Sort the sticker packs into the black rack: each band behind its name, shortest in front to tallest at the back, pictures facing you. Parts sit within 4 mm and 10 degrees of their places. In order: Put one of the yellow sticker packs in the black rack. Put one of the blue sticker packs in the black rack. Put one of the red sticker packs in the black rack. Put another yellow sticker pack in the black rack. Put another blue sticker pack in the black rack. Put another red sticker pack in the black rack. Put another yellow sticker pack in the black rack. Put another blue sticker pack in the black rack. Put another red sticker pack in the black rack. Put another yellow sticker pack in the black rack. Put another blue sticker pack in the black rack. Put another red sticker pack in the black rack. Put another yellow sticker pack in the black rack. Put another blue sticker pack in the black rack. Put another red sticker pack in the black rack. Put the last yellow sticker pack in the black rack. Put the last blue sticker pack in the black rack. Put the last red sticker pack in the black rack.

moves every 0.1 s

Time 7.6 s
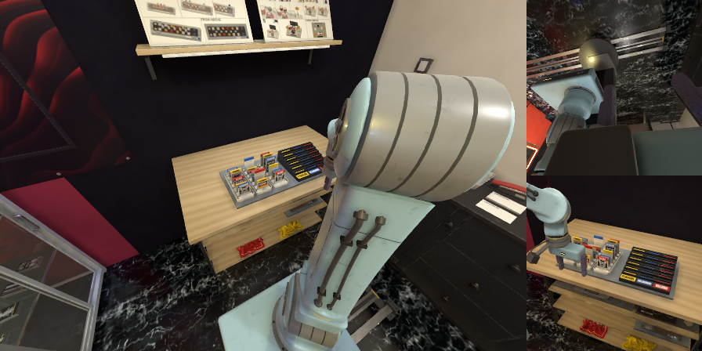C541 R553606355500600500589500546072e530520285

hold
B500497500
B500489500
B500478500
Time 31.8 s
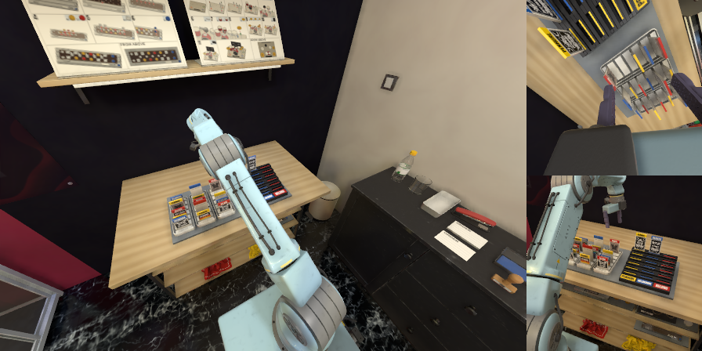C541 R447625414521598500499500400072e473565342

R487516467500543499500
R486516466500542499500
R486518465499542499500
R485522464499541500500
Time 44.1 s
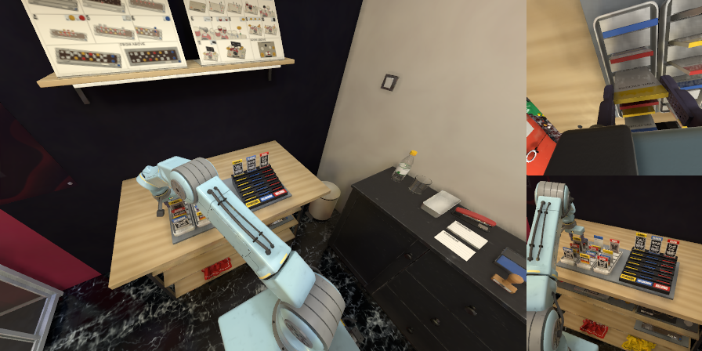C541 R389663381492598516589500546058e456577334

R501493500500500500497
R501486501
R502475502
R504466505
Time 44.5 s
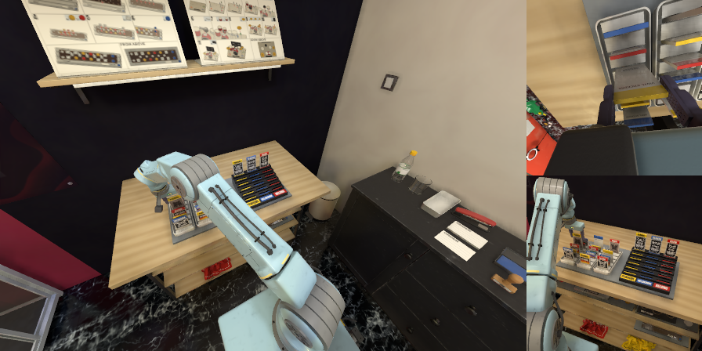C541 R390657382492598516589500546057e457574333

R512462512
R520463518
R529467523
R535472526
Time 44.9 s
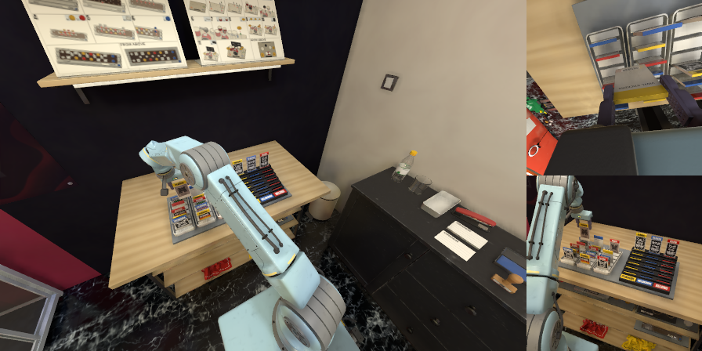C541 R400639390492598516589499546057e465566335

R540479527
R543483528
R544487527
R544491527
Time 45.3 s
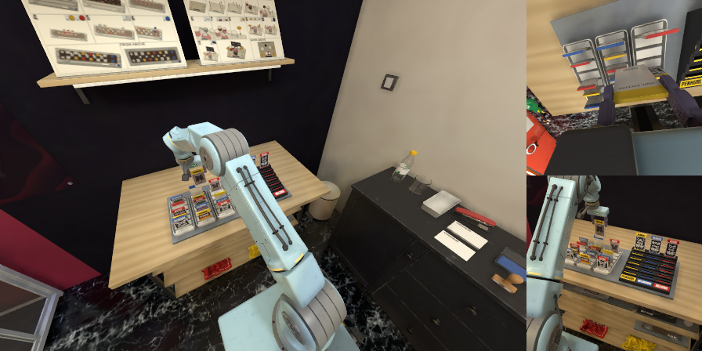C541 R419632403492598516589500546057e477559339

R546495528499500500500
R546498528
R546502527
R546504528e528500515
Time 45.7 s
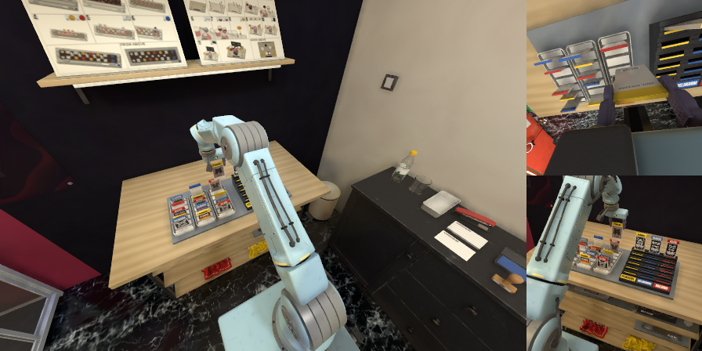C541 R439632415492599515589500546057e488556345

R544508529500501500500
R542512529
R536516527
R529518524
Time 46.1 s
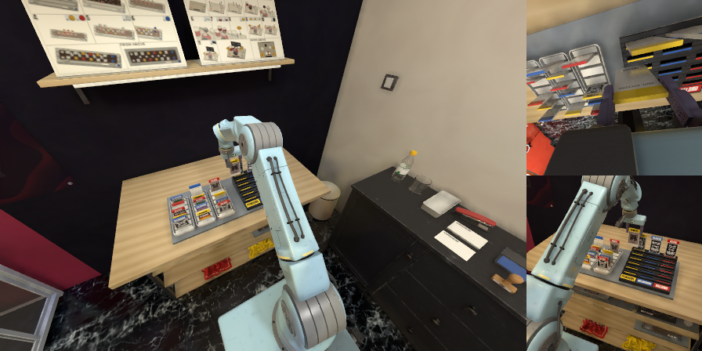C541 R456638427492599515589500545057e498560352

R519519518
R510517511
R504514504
R501510501
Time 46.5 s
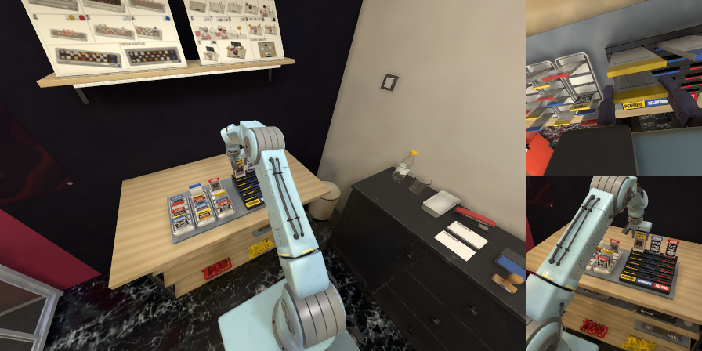C541 R460644431492599515589500545057e501565356

hold
R500502500
hold
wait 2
R500502501
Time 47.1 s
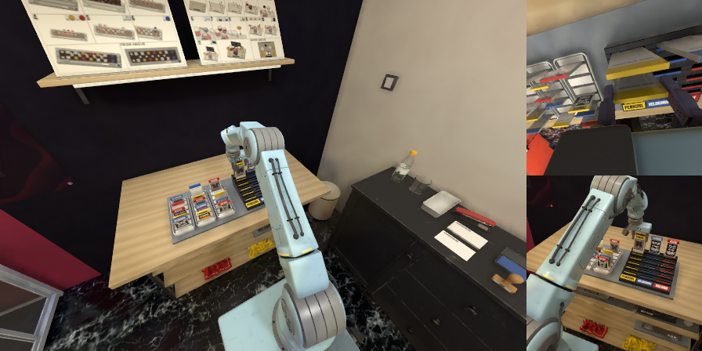C541 R460646432492599515589500545057e500565357

R500505501
R500509500
R500512500
R500511500
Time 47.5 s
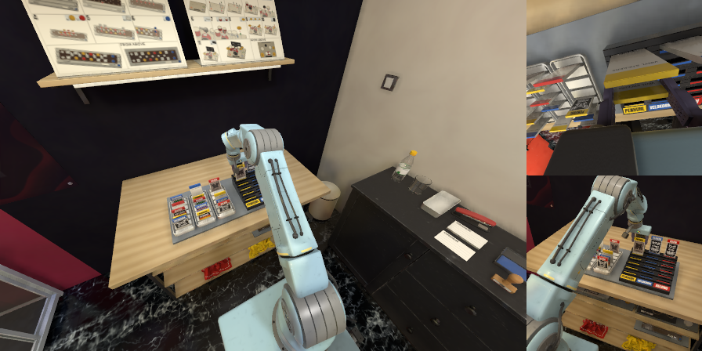C541 R460649432492599515589500545057e500567358

R500509500
R501505500
hold
hold
R499500500500500500515
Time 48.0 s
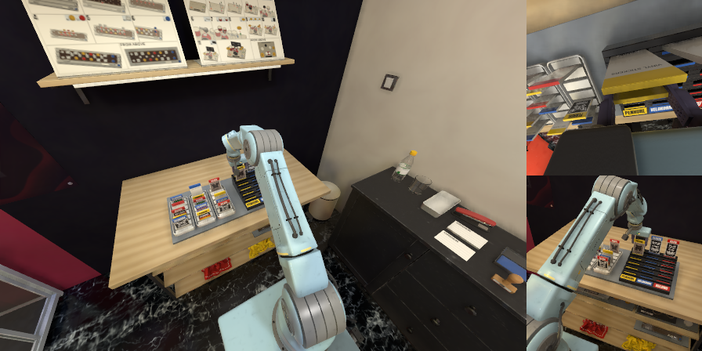C541 R460652432492599515589500545057e500568359

R498500499
R497500499
R498497499
R499492499
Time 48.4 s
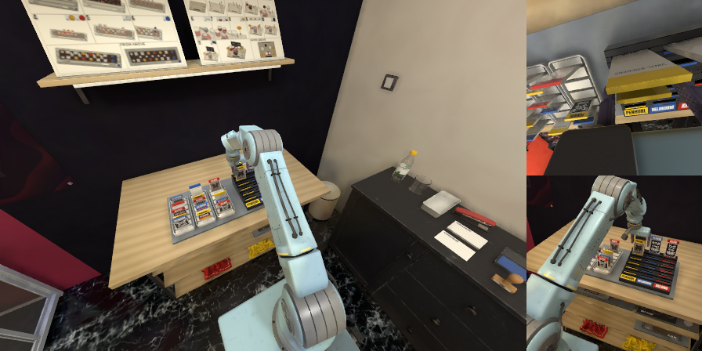C541 R459651431492599515589500545072e500568358

R499486499
R498474499500503500500
R496463498500508500500
R491459495499520500500
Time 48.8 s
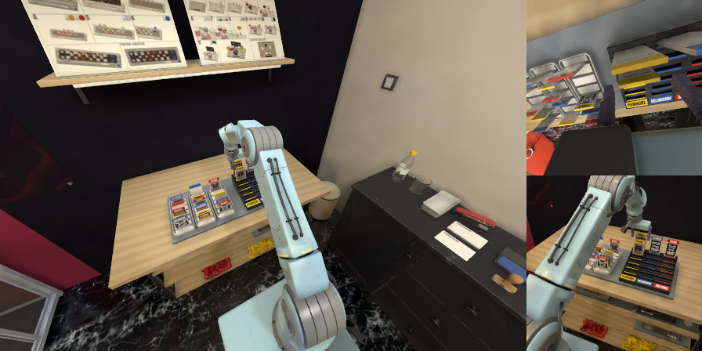C541 R459643431493599515591500542072e499563355

R485463494498531500500
R480471494497539500500
R479478495497542500500
R477485495497544500500
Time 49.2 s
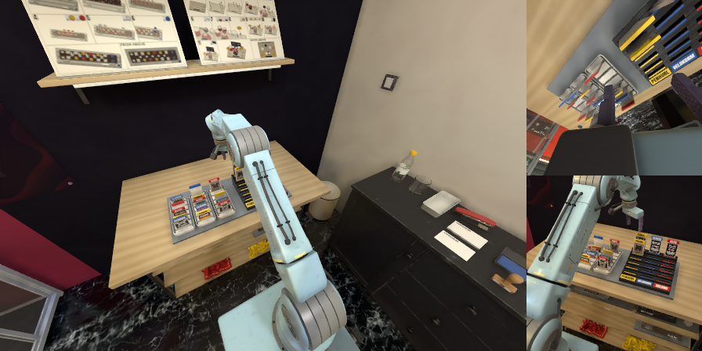C541 R451627428501599513599501486072e488563350

R476491494497544501500
R476495494497543502500
R478499494498543502500
R478503494498544502500
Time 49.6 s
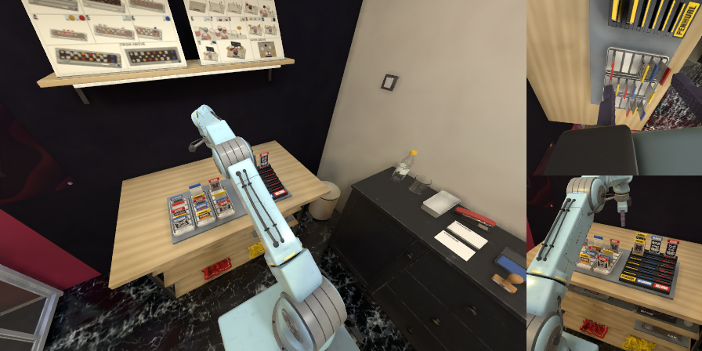C541 R441624426506600507569501428072e478573351

R478506493498544502500
R480510493499544503500
R481513492500543503500
R483515492500543503500
